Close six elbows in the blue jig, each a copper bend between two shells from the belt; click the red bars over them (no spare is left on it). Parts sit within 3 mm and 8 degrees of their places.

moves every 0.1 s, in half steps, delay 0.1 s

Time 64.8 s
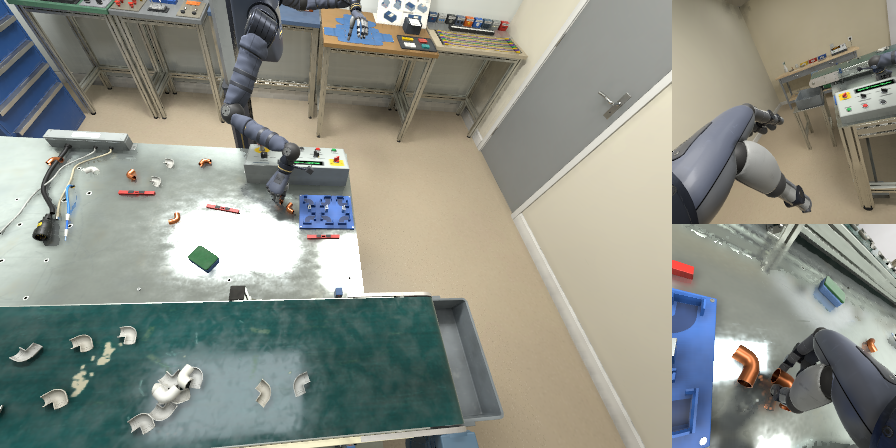C557 R473748435500600500452500412008t514531624i515564625m507544565r490542557l478541552e419694504 L551673666492582443460550577096t515512623i521394624m504394625r487393622l472396602e474664732

R498510501t502506498i501495499
Rt500502500i500498500
R500502500t500499500i500501500
R500502500t499498500i500502500
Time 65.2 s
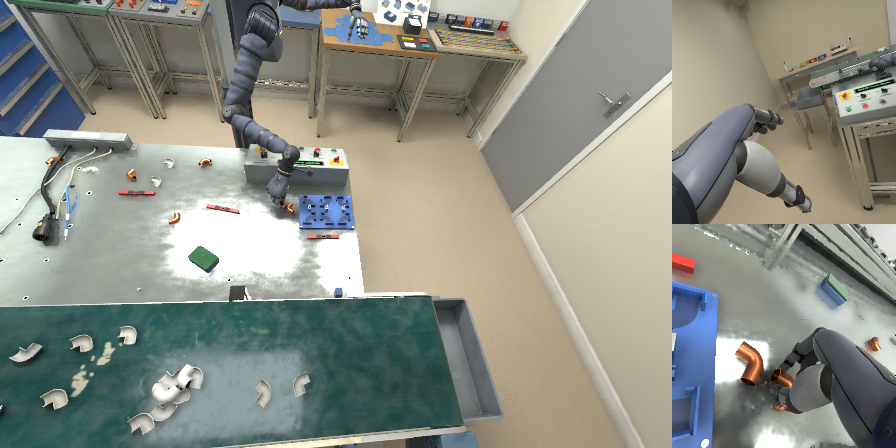C557 R473750435500600500452500412008t515531624i515564626m507544565r490542557l478541552e420694504 L551673666492581443460550577096t515512623i521394624m504394625r487393622l472396602e474664732

R500498500t500497500i500503500
R500480500t500496500i500504500
R500460500t500496500m500500502r500500502l501498502e489488489
R500442500t501496500i500503500m500500504l500499503e488482486
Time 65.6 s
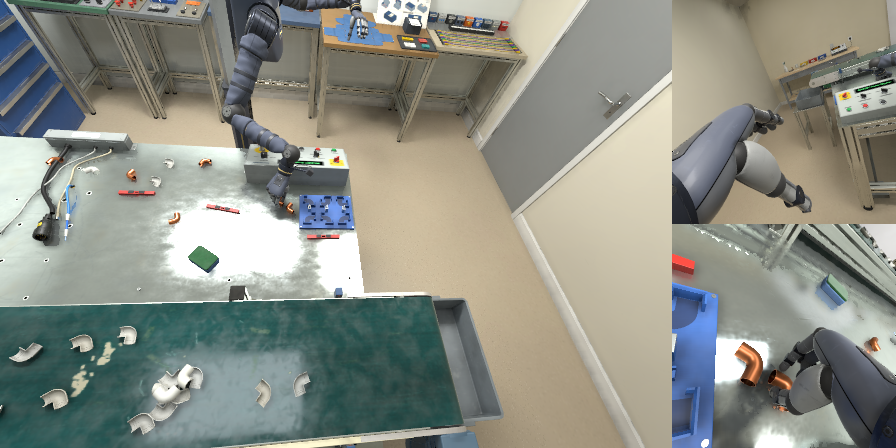C557 R473749435500600500452500412013t514528625i515568626m507544565r490542557l478541552e419694504 L551673666491582443460550577096t515512623i521394624m504394625r487393622l472396602e474664732

R500432500m500500506r500499506l500499504e490484487
R500444500m500499506r500500504e494488490
R500466500t500499500m500500505r500501503e496492491
R500484500r500500502l500500502
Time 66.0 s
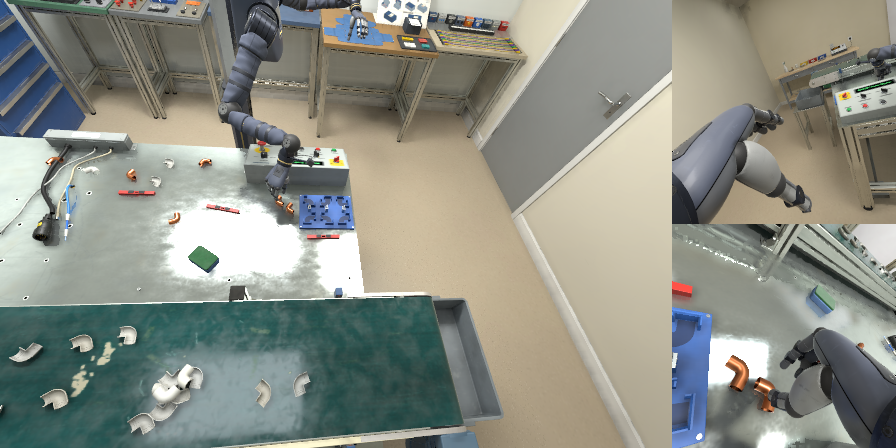C557 R473736435500600500452500412018t515524625i515571626m507544571r490541563l478540556e417691501 L551673666492582443461550577096t515512623i521394624m504394625r487393622l472396602e474664732

hold
hold
Rr500499501l501500501
hold
Rr500499501 B498500500
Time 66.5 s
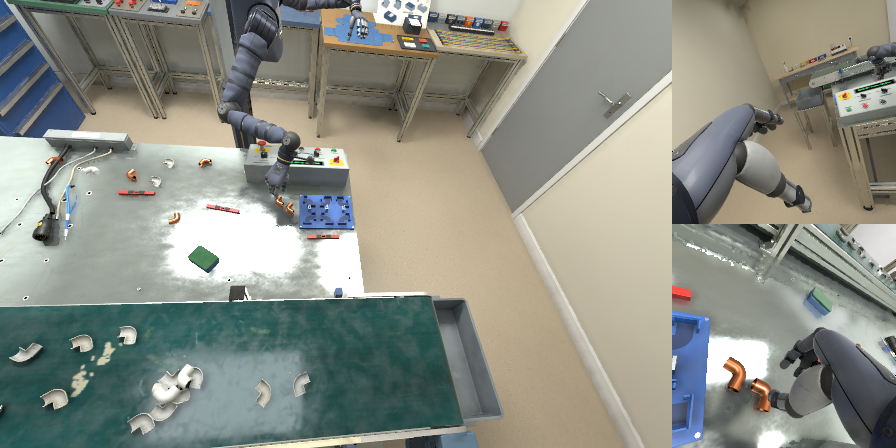C557 R473734435500600500452500412019t515524625i515571626m507544574r490541565l479540558e417690501 L551673666492581443460550577096t515512623i521394624m504394625r487393622l472396602e474664732

Rl500499501 B494500500
B489500501
B485500501
B480500501
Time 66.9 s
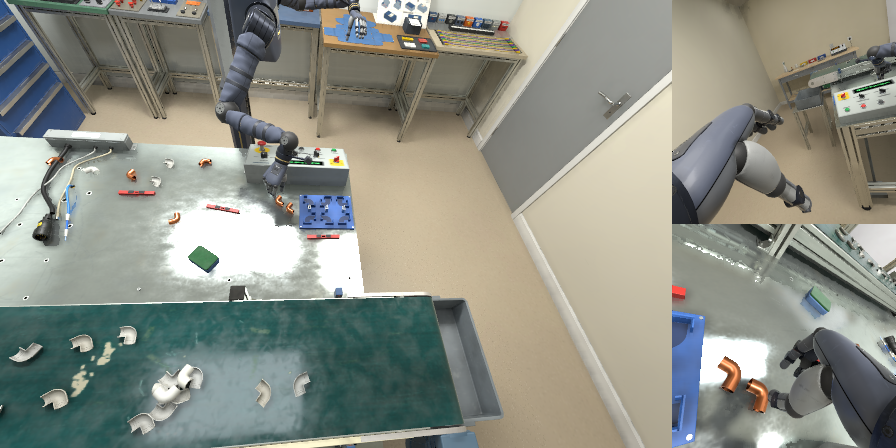C557 R470734435499600500452500412019t515523625i515571626m507544574r490540566l479539559e414690500 L548673666491581443460550577096t515512623i521394624m504394625r487393622l472396602e471664732

B476500501
B472500502
B468500502
B464500502
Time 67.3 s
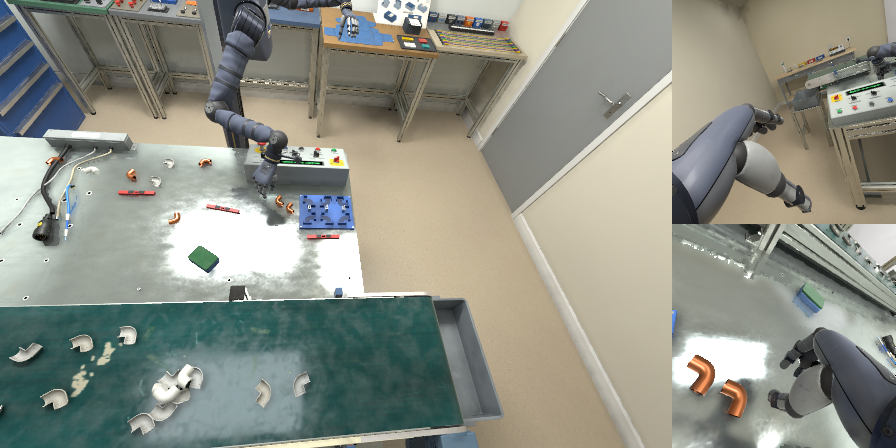C557 R459734435499600500452500412019t515523625i515571626m507544574r490540566l478539560e405690500 L536673666492581443460550577096t515512623i521394624m504394625r487393622l472396602e461664732

B460500503
B456500503
B453500503
B450500503
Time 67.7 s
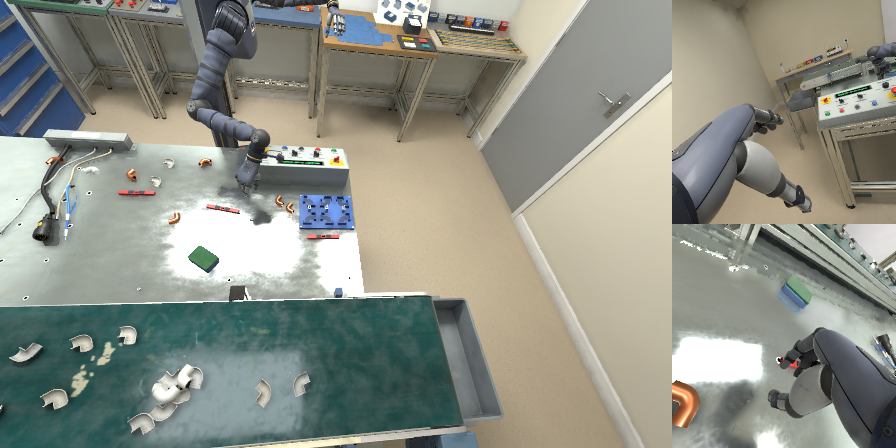C557 R442734434499600500453500412019t515523625i515571626m507544574r490540566l478539560e388690499 L517673666492581443460550577096t515512623i521394624m504394625r487393622l472396602e442664731

B447500503
B443500503
B440500504
B438500504
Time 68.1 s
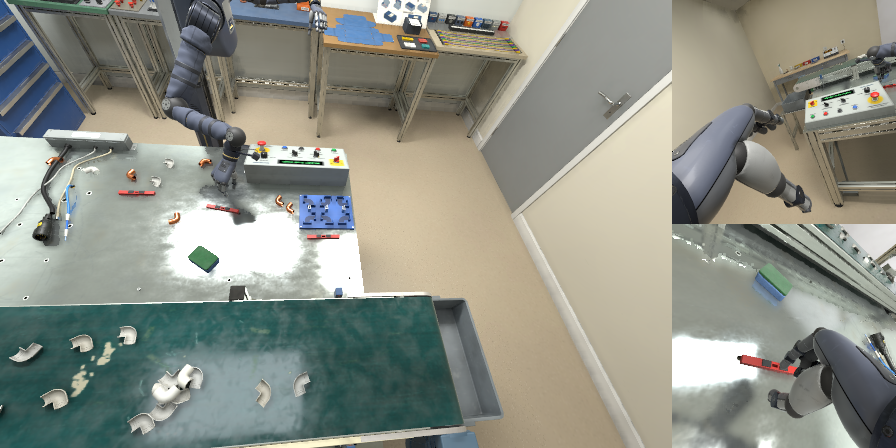C557 R419734433499600500453500411019t515523625i515571626m507544574r490540566l478539560e365690498 L492673666493581442459550576096t515512623i521394624m504394625r487393622l472396602e418664730

B436499504
B434499504
B432500503
B430500502
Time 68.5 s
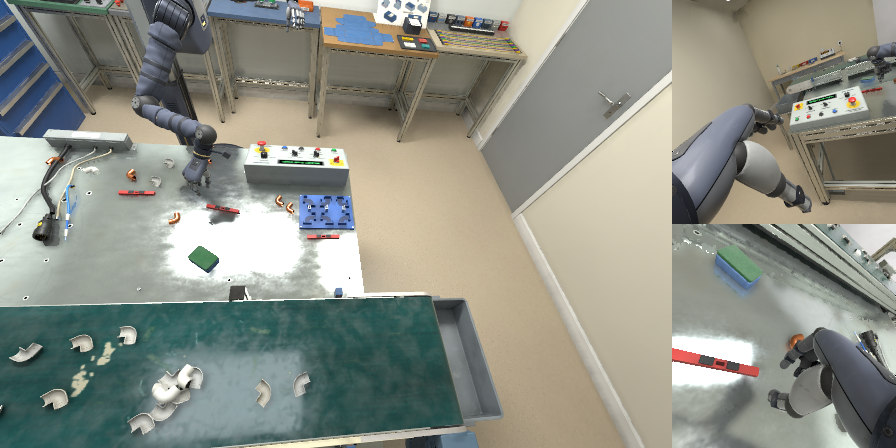C557 R393734432499600500455500411019t515523625i515571626m507544574r490540566l478539560e338690496 L462673666493581442458550576096t515512623i521394624m504394625r487393622l472396602e387664729

B429500504
B428500504
R500498500 B427500504
B427499505
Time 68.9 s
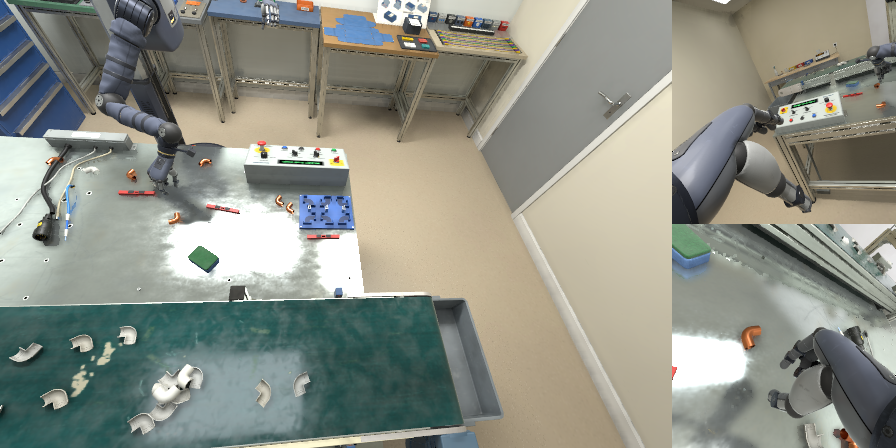C557 R362734430500600500456500410019t515523625i515571626m507544574r490540566l478539560e308690494 L430673664494581442457550575096t515512623i521394624m504394625r487393622l472396602e355664727

B426499505
B426500503
B427500502
B427500504
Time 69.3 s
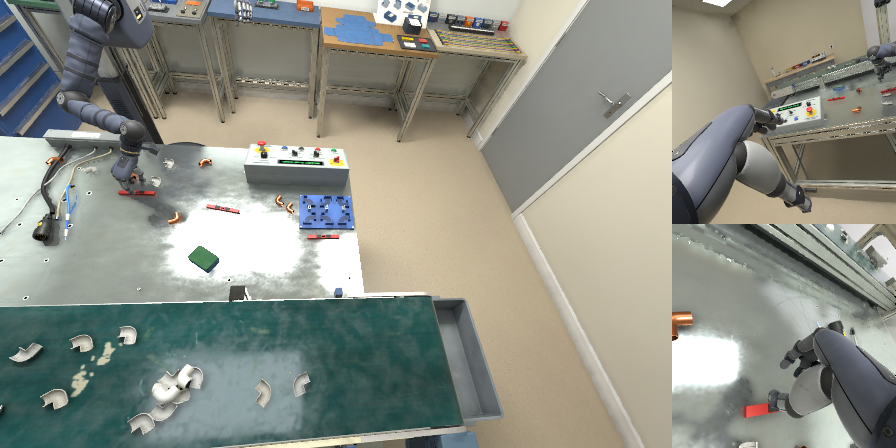C557 R332734428500600500457500410019t515523625i515571626m507544574r490540566l478539560e276690491 L396673663495581442456550575096t515512623i521394624m504394625r487393622l472396602e320664725

B428500505
B429500504
B430499504
B432499504
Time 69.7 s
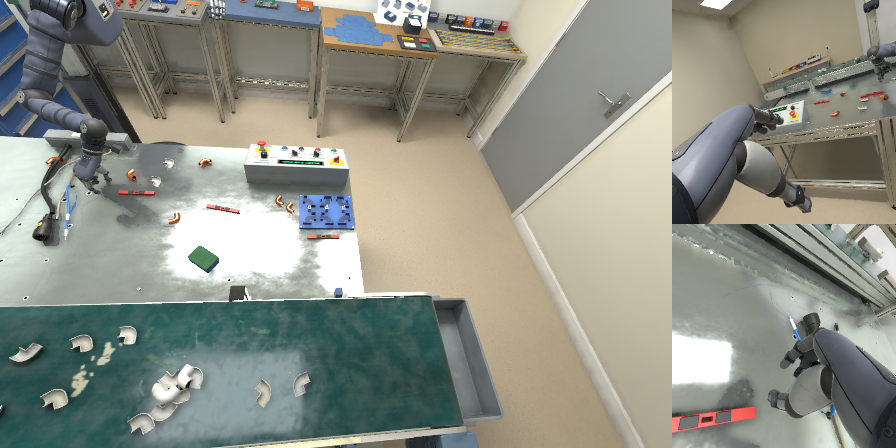C557 R302734425500600500458500409019t515523625i515571626m507544574r490540566l478539560e246690487 L364673661496581442455550574096t515512623i521394624m504394625r487393622l472396602e287664722

B434500503
B436500502
B438500504
B440500504
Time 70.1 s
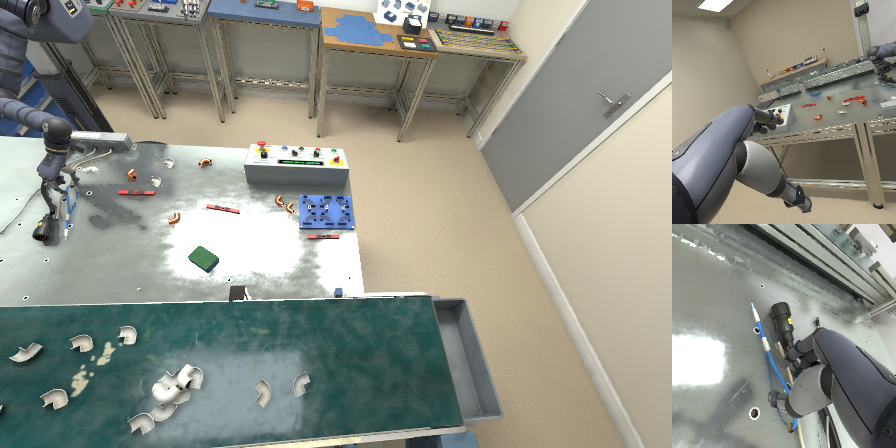C557 R275734423500600500459500409019t515523625i515571626m507544574r490540566l478539560e217690484 L334673659496582442454550574096t515512623i521394624m504394625r487393622l472396602e256664719

B443500503
B446500503
B450500503
B453500503
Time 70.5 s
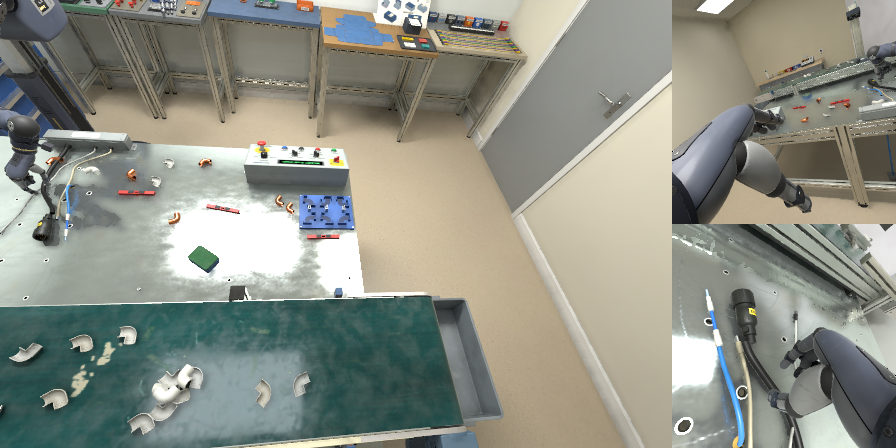C557 R252734420500600500460500408019t515523625i515571626m507544574r490540566l478539560e193690481 L308673657497581442454550573096t515512623i521394624m504394625r487393622l472396602e229664716

B456500503
B460500503
B464500502
B468500502
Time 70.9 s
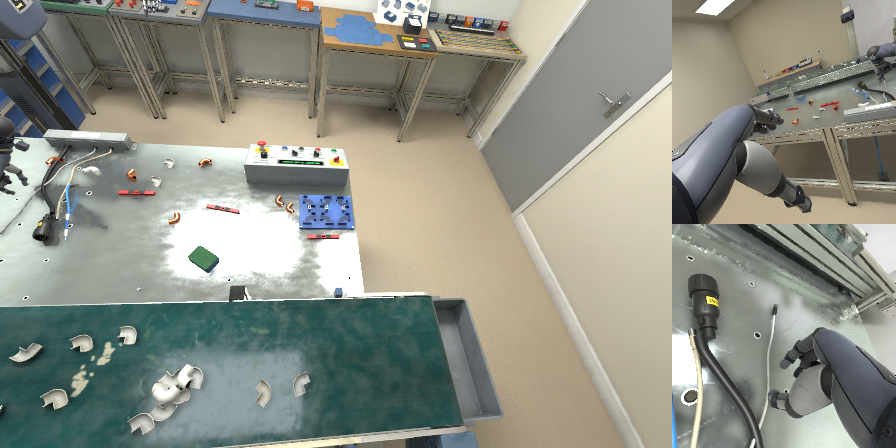C557 R234734418500600500461500408019t515523625i515571626m507544574r490540566l478539560e174690478 L289673656497582442453550573096t515512623i521394624m504394625r487393622l472396602e209664714

B472500502
B476500501
B480500501
B484500501
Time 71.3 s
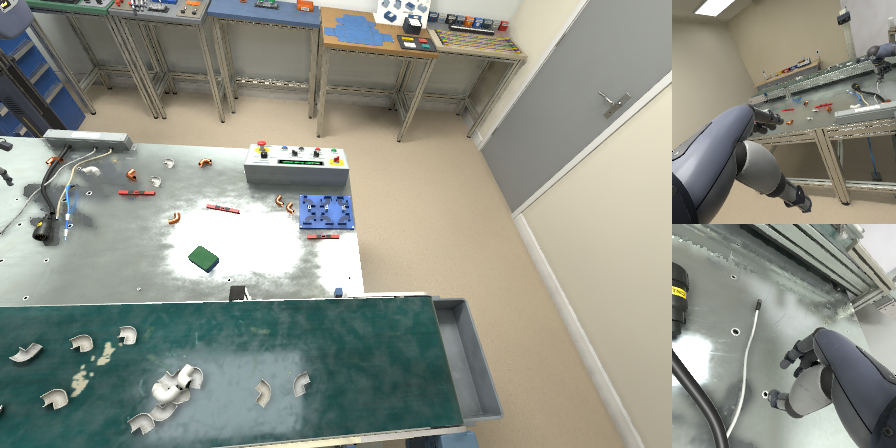C557 R223734417500600500461500408019t515523625i515571626m507544574r490540566l478539560e162690477 L277673654498582442453550573096t515512623i521394624m504394625r487393622l472396602e195664713

B489500501
B494500500
hold
hold
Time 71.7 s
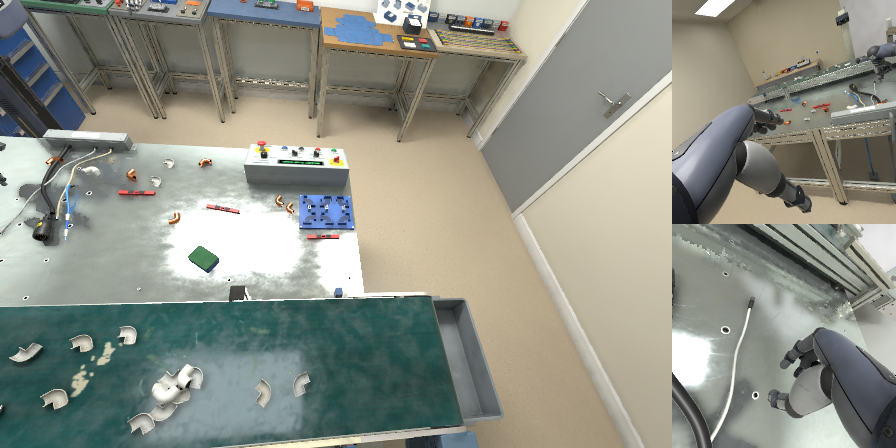C557 R219734416500600500461500408019t515523625i515571626m507544574r490540566l478539560e157690476 L272673654498582442453550572096t515512623i521394624m504394625r487393622l472396602e190664712

hold
hold
hold
R506498510503502501500
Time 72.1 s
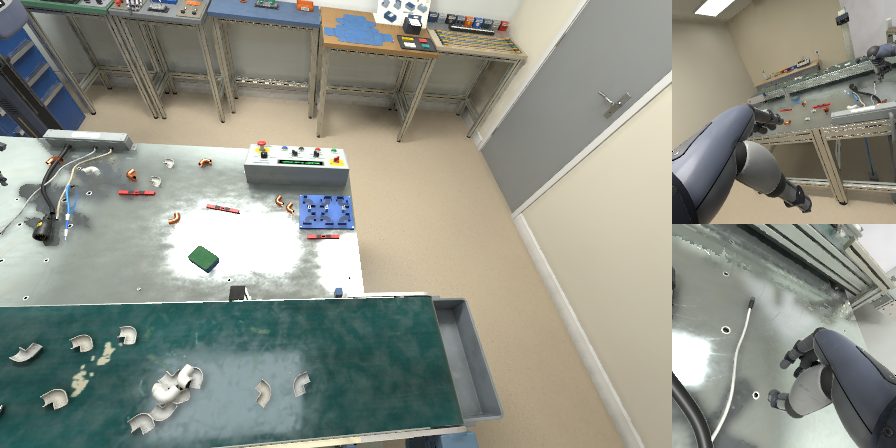C557 R220734416500600500461500408019t515523625i515571626m507544574r490540566l478539560e157690476 L273673654498582442453550572096t515512623i521394624m504394625r487393622l472396602e190664712

R518494523503504501500
R534488542505508502500
R544486562509512505500
R552486580511514506500
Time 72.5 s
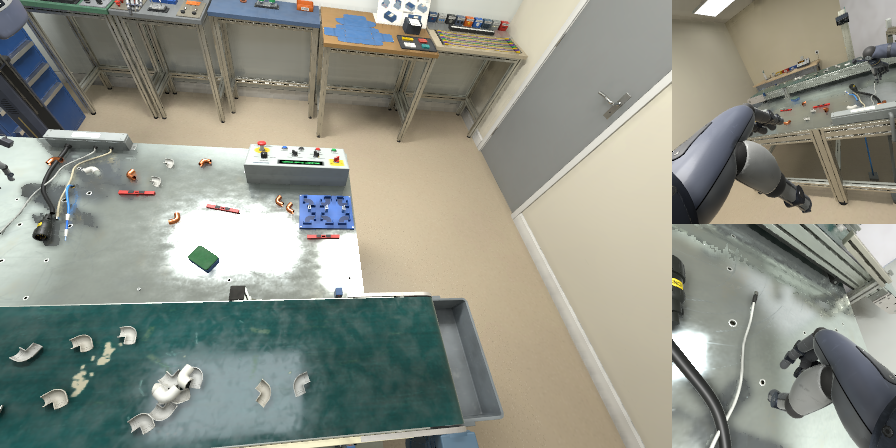C557 R225732423498600503457502410019t515523625i515571626m507544574r490540566l478539560e161692476 L273673654498582442453550573096t515512623i521394624m504394625r487393622l472396602e190664712

R557486593510510504500e547492477
R553490604507502501500e518434428
R533500609504494500500e511408414
R508516611500482500500e506420435
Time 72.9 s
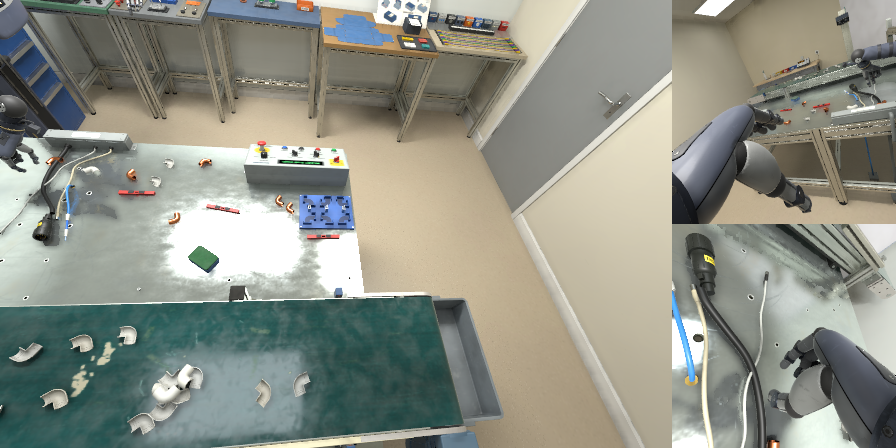C557 R236730445496600508453505412019t515523625i515571626m507544574r490540566l478539560e169688469 L273673654497582442453550573096t515512623i521394624m504394625r487393622l472396602e190664712

R493530611497470497500e504438455
R481542596493466494500e493464477
R474546575493466492500e483490496
R478538552495472493500e484500504
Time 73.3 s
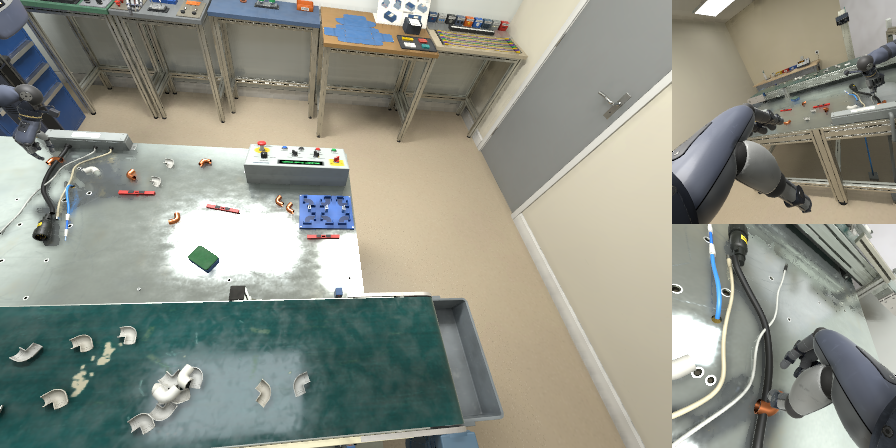C557 R235737467498600502473501404019t515523625i515571626m507544574r490540566l478539560e170675459 L273673654497581442453550572096t515512623i521394624m504394625r487393622l472396602e190664712

R486524529499482496500
R493512514
hold
hold
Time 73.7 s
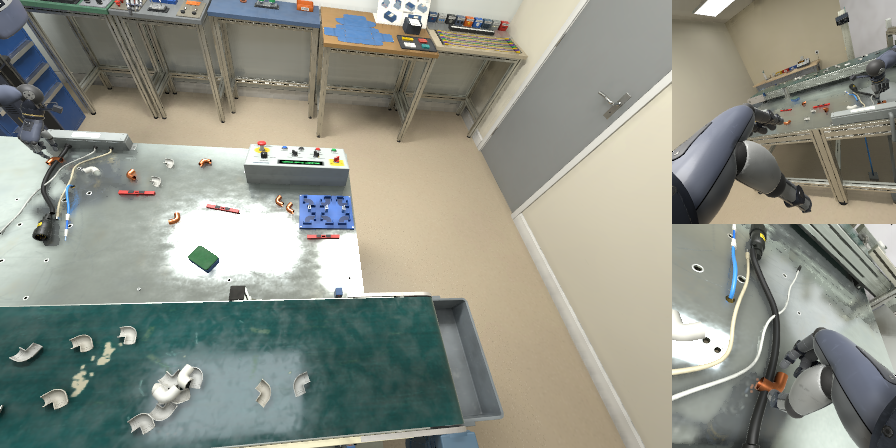C557 R232741472500600500484500401019t515523625i515571626m507544574r490540566l478539560e168675460 L273673654498582442453550573096t515512623i521394624m504394625r487393622l472396602e190664712

hold
R503504503
R507512506498502501500
R504528505
R501540502
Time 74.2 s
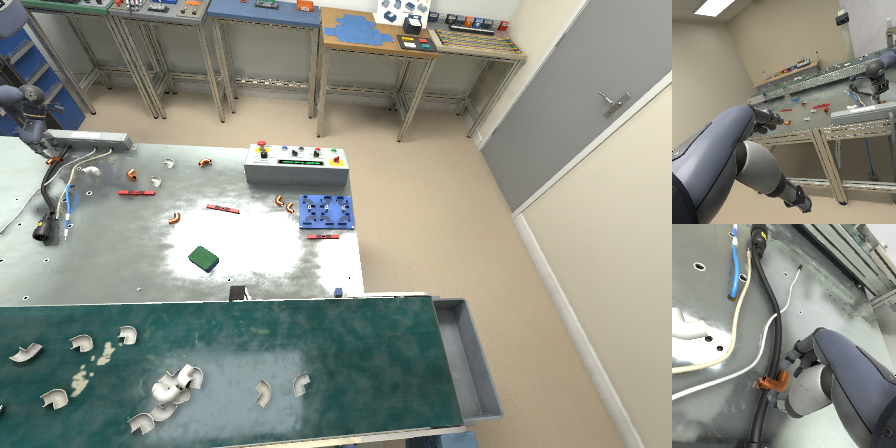C557 R233743473500600500483500401019t515523625i515571626m507544574r490540566l478539560e169676460 L273673654498582442453550572096t515512623i521394624m504394625r487393622l472396602e190664712

R500536500
R500524500
R500514500
R500508500t500505500i500494500
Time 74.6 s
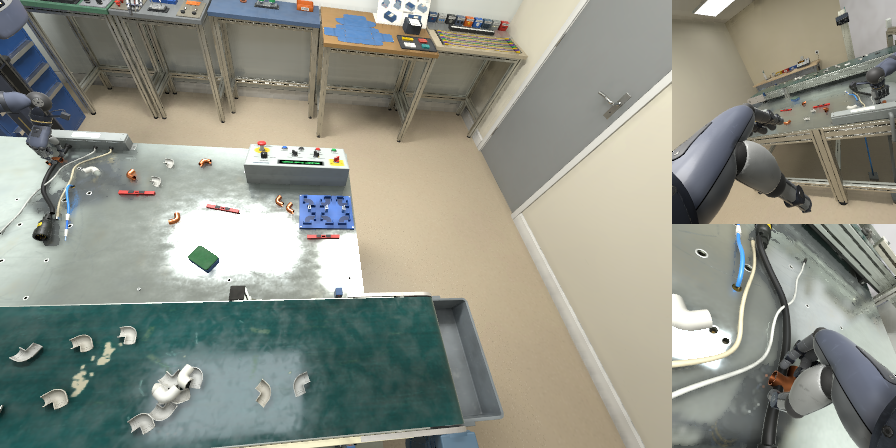C557 R233750473500600499483499401019t515523625i515571626m507544574r490540566l478539560e169680463 L273673654498582442453550573096t515512623i521394624m504394625r487393622l472396602e190664712

R500506500
Rt500505500i500493500
Rt500505500i500494500
Rt500504500
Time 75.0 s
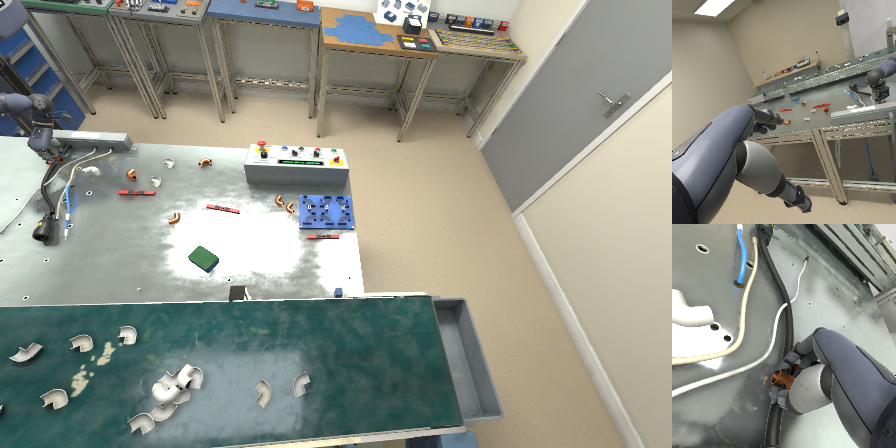C557 R233751473500600500483500401011t515528625i515565626m507544574r490540566l478539560e169681463 L273673654498582442453550572096t515512623i521394624m504394625r487393622l472396602e190664712

Rt500501499i500496499
Rt500505498i501492497m500500499r500500499l500501499
Rt501507498i502491497m500500497r500500497l501500497
R500496500t501509498i501493498l501501497
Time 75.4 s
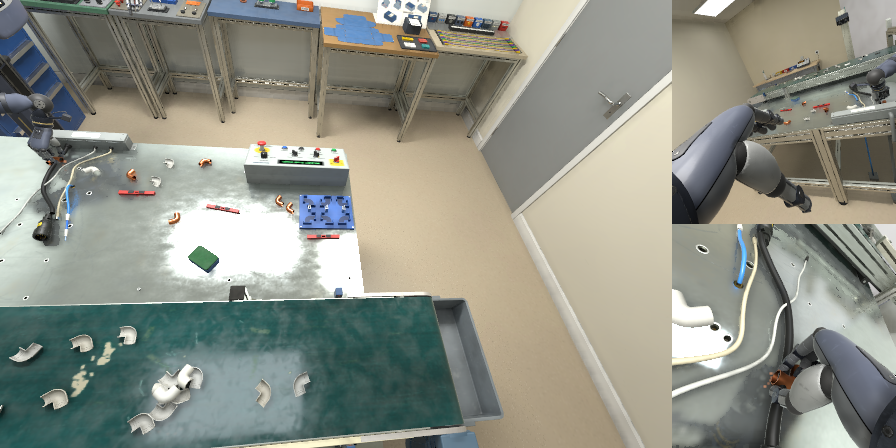C557 R233751473500600500483500401009t515529624i515561626m507544574r490540566l478539559e169681463 L273673654498581442453550572096t515512623i521394624m504394625r487393622l472396602e190664712

R505476496503496501500m500500497r500500497e507480484
R518454486506488504500m500500497r500500497l500500498
R552450462512472514500m500500497r500500497l500500498
R585456438522454521500
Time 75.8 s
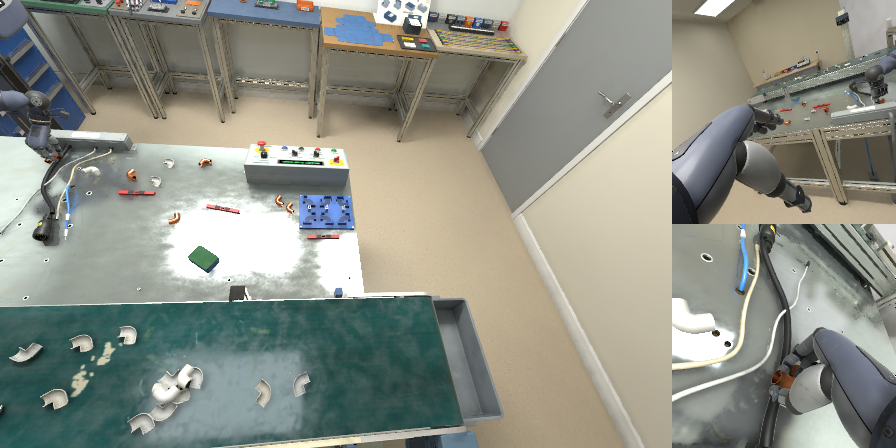C557 R235746472499600502487501401008t515530624i515561625m507544570r490540562l479540556e170676460 L273673654498581442453550572096t515512623i521394624m504394625r487393622l472396602e190664712

R603466424525444518500i501493498m500500497r500501498l500501498
R605476419524442512500
R600486412521442504500m500500497r499501498l500501498
R594492408518440497500
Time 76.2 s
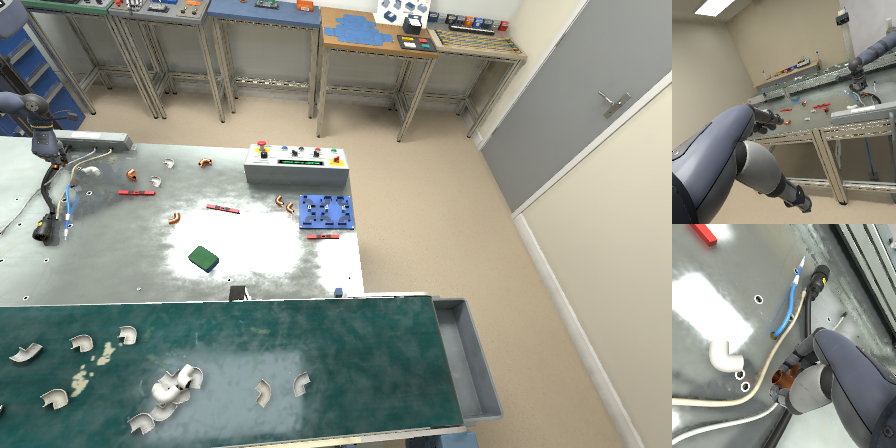C557 R255739457481597514525519405008t515530624i515561625m507544566r491541559l479541553e182664452 L273673654498582442453550572096t515512623i521394624m504394625r487393622l472396602e190664712

R588496404513440488500
R585500401508440482500r500502499
R577502398499442477500
R570502396493446473500e537514511
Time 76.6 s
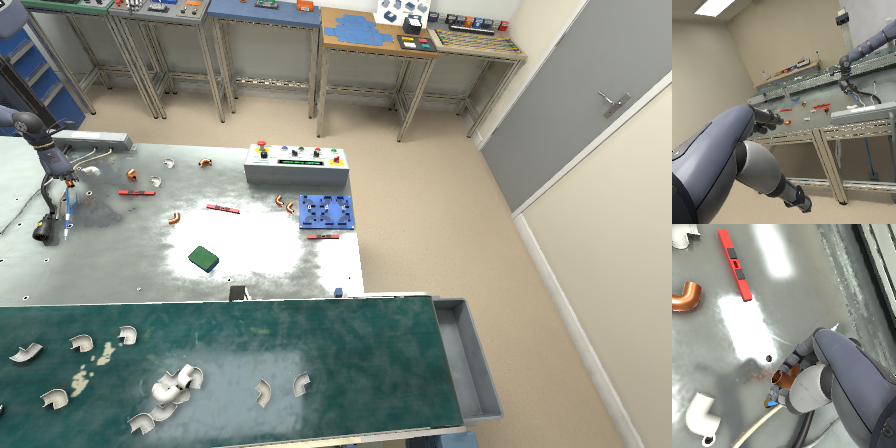C557 R275737436480597516565525428008t515530624i515561625m507544565r490541558l478541552e191661452 L273673654498582442453550572096t515512623i521394624m504394625r487393622l472396602e190664712

R558502403487454473500
R545502415483464474500
R530506440486476482500
R518504465491486489500
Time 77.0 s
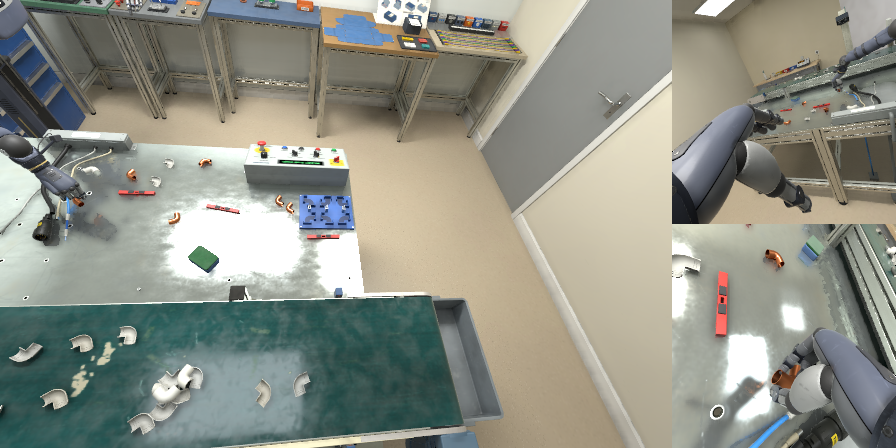C557 R289737414495600504589506455008t515530624i515561625m507544565r490543557l478541552e200666455 L273673654498582442453550572096t515512623i521394624m504394625r487393622l472396602e190665712

R507504486496492495500
hold
hold
hold
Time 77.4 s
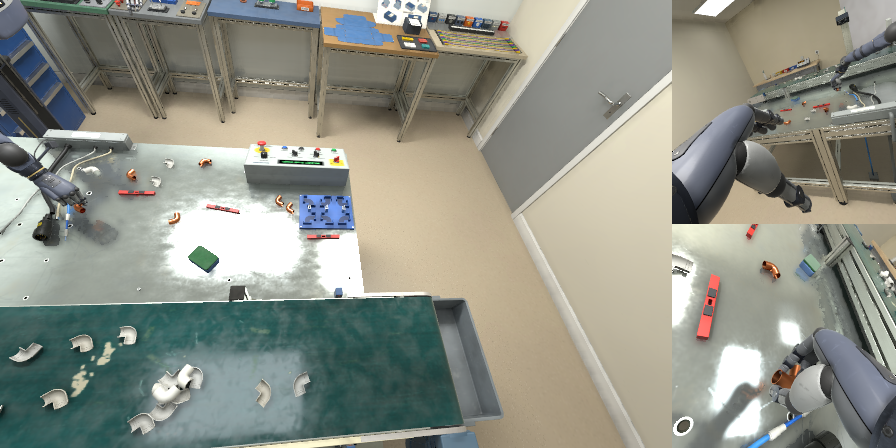C557 R291737409500600500592500461008t515530624i515561625m507544565r490543557l478541552e204668458 L273673654498582442453550573096t515512623i521394624m504394625r487393622l472396602e190665712

hold
hold
B501500500
B505500500
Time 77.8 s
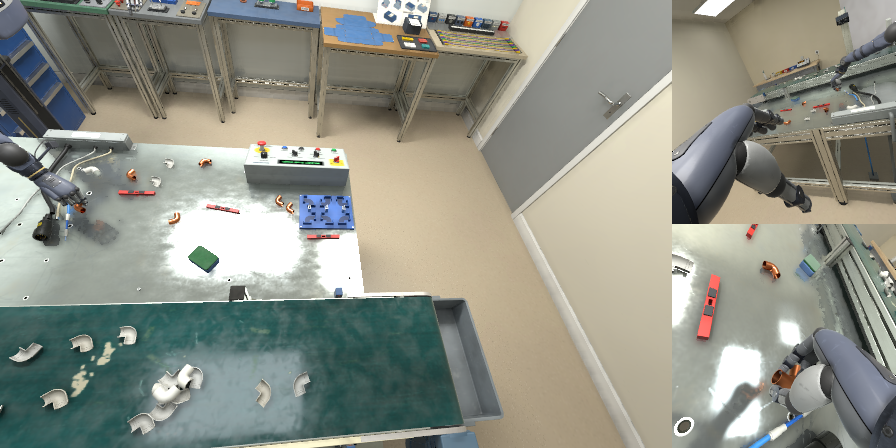C557 R291738410500600500592500461008t515530624i515561625m507544565r490543557l478541552e204668458 L273673654498582442453550572096t515512623i521394624m504394625r487393622l472396602e190665712

B510500499
B516500499
R504502500 B521500499
B527500498
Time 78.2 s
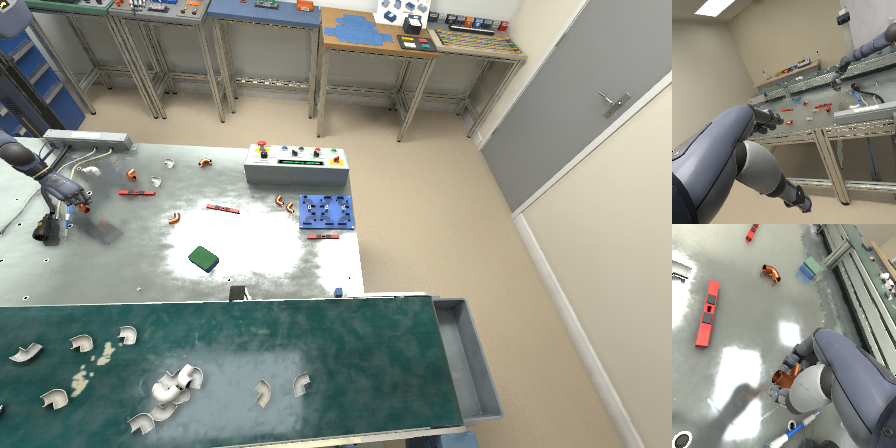C557 R296737410500600500592500461008t515530624i515561625m507544565r490543557l478541552e207668458 L278673655498582442453550573096t515512623i521394624m504394625r487393622l472396602e194665712

B532500497
B536500497
B541500497
B546500497
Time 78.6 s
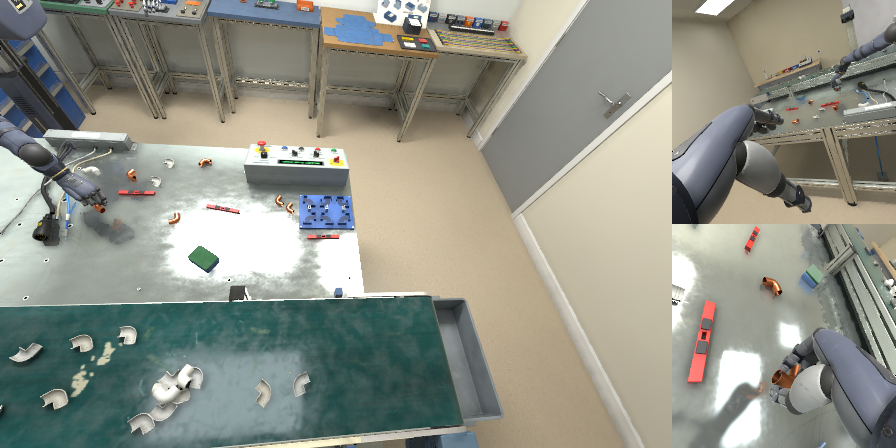C557 R310738411500600500592500460008t515530624i515561625m507544565r490543557l478541552e221668460 L293673656497582442453550573096t515512623i521394624m504394625r487393622l472396602e208665714

B550500496
B553500496
B557500496
B560500496
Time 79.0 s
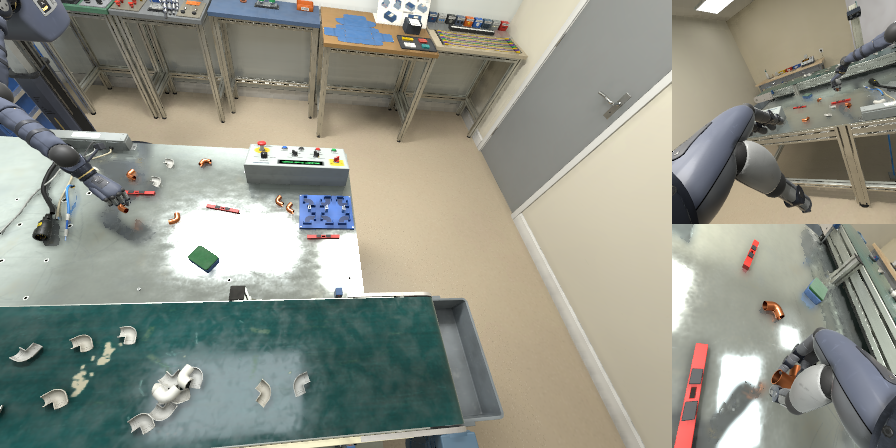C557 R331738413500600500591500460008t515530624i515561625m507544565r490543557l478541552e241668462 L317673658497582442454550573096t515512623i521394624m504394625r487393622l472396602e231665717

B563500495
B566499495
B568499495
B569500497
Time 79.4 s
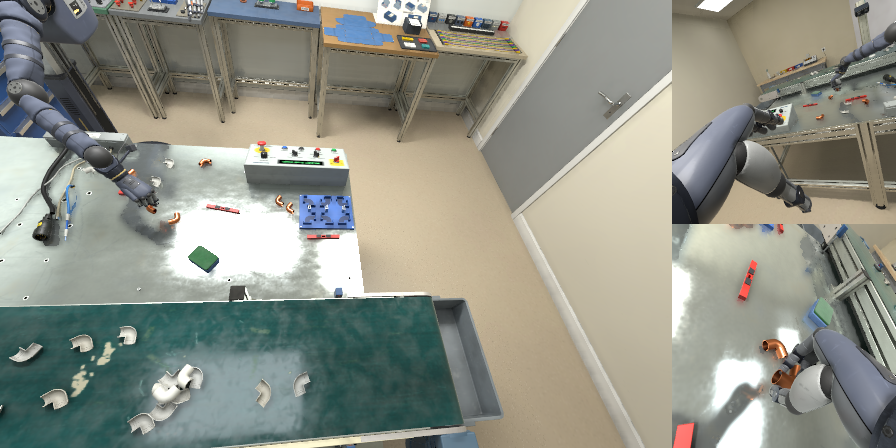C557 R356738414500600500591500458008t515530624i515561625m507544565r490543557l478541552e267668465 L346673659495581442455550574096t515512623i521394624m504394625r487393622l472396602e261665719

B571500497
B572500495
B572499494
B573499495
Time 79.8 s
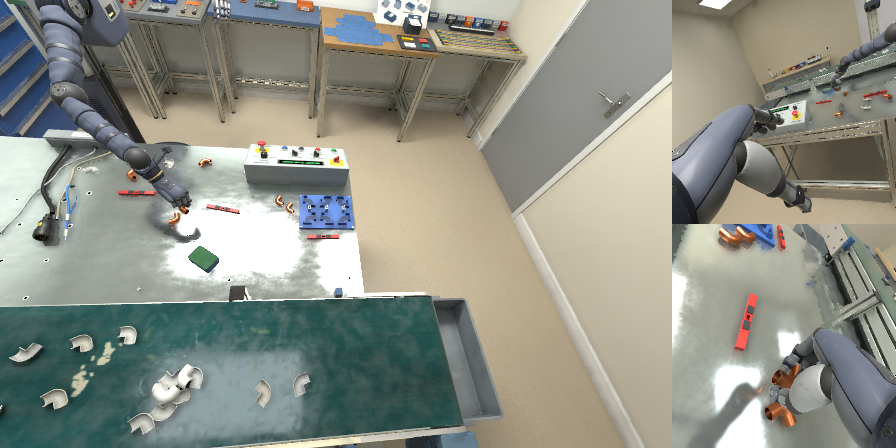C557 R386738416500600500590500457008t515530624i515561625m507544565r490543557l478541552e297668468 L378673661495581442456550575096t515512623i521394624m504394625r487393622l472396602e294665722

B573500496
B571500497
B570500495
B569499495
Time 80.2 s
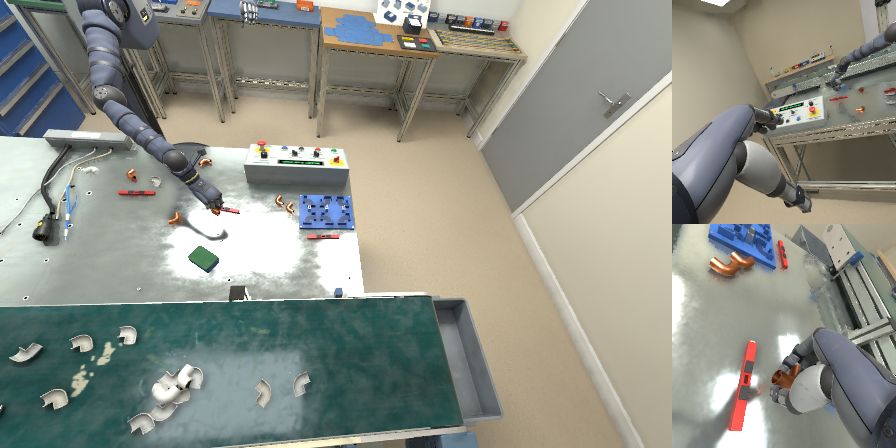C557 R415738417500600500590500456008t515530624i515561625m507544565r490543557l478541552e327668470 L412673662494582442457550575096t515512623i521394624m504394625r487393622l472396602e328665724

B567500495
B565500496
B562500496
B559500495
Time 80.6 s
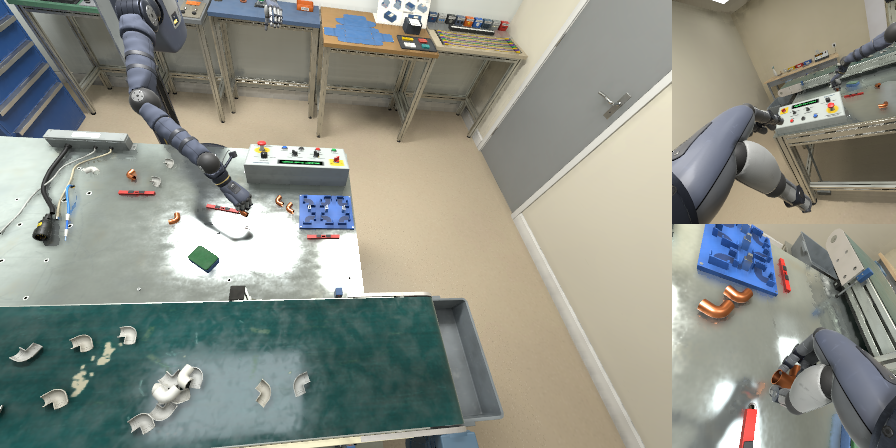C557 R442738417500600500589500454008t515530624i515561625m507544565r490543557l478541552e355668471 L442673662493582443458550576096t515512623i521394624m504394625r487393622l472396602e360665726

B556500496
B552500496
B548500496
B544500497
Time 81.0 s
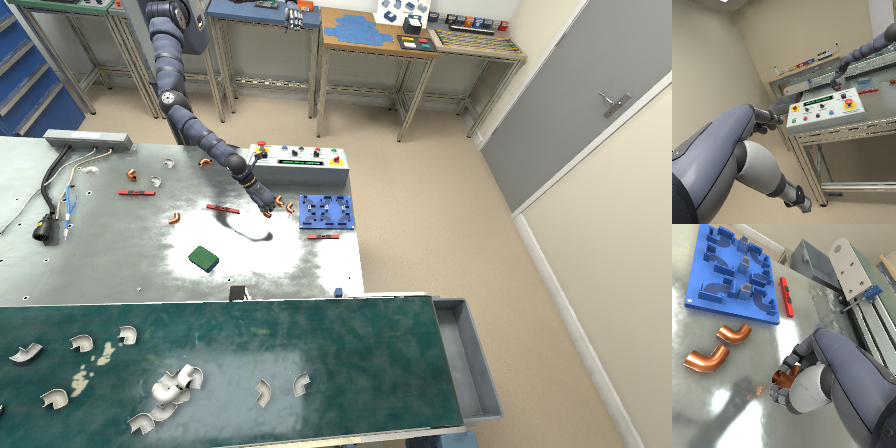C557 R464738417499600500588500453008t515530624i515561625m507544565r490543557l478541552e378668473 L467673662492581443459550576096t515512623i521394624m504394625r487393622l472396602e386665727

B540500497
B535500497
B530500498
B524500499
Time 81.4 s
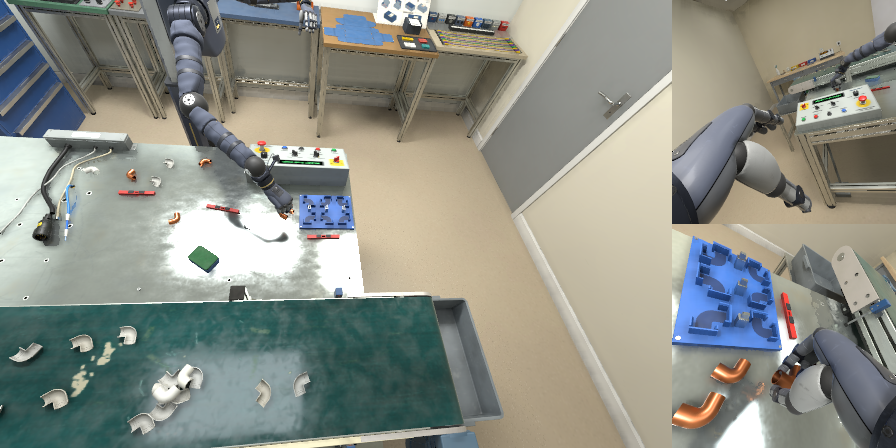C557 R480738417499600500588500453008t515530624i515561625m507544565r490543557l478541552e395668473 L485673662492581443460550577096t515512623i521394624m504394625r487393622l472396602e405665728

B519500499
B514500499
B509500499
hold
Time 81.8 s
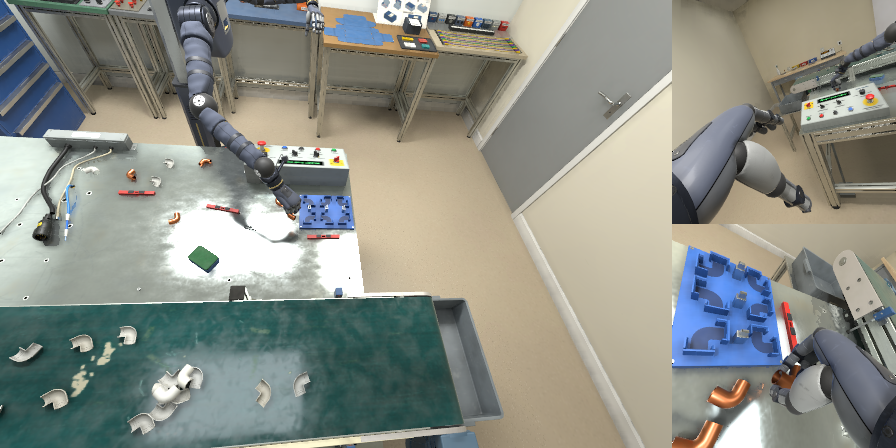C557 R487738417499600500588500452008t515530624i515561625m507544565r490543557l478541552e404668473 L493673662492581443460550577096t515512623i521394624m504394625r487393622l472396602e415665728

hold
hold
R492506507
R487516516
